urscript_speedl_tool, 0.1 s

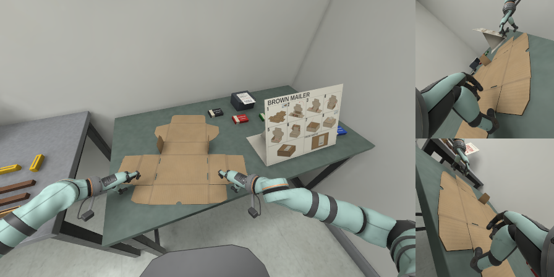R 79 552 268, -26 94 22, -71 -34 62, 29, tips 13 11 91, 13 68 91, 5 37 62. L -286 552 261, 25 94 23, -69 34 -64, 28, tips 13 -11 91, 13 -68 91, 5 -36 62. Base. Head -5 42. Camera 592, 1 74 68, 100 -1 0

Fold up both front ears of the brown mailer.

speedl(in_tool([-0.010, 0.012, 0.008, 0.00, 0.00, 0.00]), a=5) # right
rq_move(163) # right
set_thumb([0.000, 0.000, 0.000]) # right
set_index([0.000, 0.000, 0.000]) # right
set_middle([0.000, 0.000, 0.000]) # right
speedl(in_tool([-0.013, 0.004, -0.008, 0.00, 0.00, 0.00]), a=5) # left
rq_move(164) # left
set_thumb([0.000, 0.000, 0.000]) # left
set_index([0.000, 0.000, 0.000]) # left
set_middle([0.000, 0.000, 0.000]) # left
set_base([0.000, 0.000, 0.00])
set_head([0.00, 0.00])
